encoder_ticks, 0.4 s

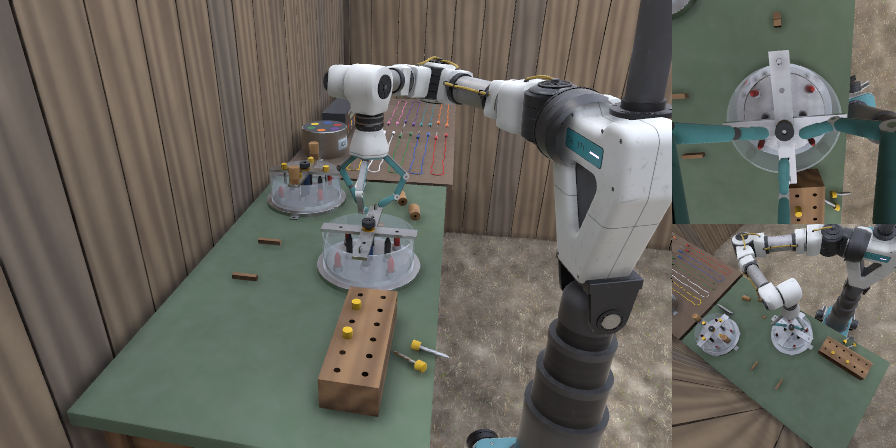R joints 91 71 -78 122 -86 98 99, 396 -266 133, 0 1 -100, -66 75 1, 44, tips 0 -29 168, 25 14 168, -24 14 167. Torso joints 305. Base. Camera 489 738 625, -2 -89 -45, -100 3 -2
3084,2859,1164,3432,1070,3162,3177,44,0,-29,168,25,14,168,-24,14,167,305,0,0,2048

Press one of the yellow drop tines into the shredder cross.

3092,2856,1171,3428,1081,3175,3178,46,0,-31,170,26,15,170,-26,15,170,305,0,0,2048
